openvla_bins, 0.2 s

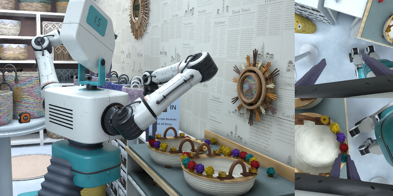R 13 173 1371, -2 99 14, -99 0 -12, 16. L -240 -118 1624, -2 99 14, 70 11 -70, 128. Base. Camera 1274, 2 -99 -14

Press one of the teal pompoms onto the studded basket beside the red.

128 134 128 128 128 128 0 128 128 128 128 128 128 255 128 128 128
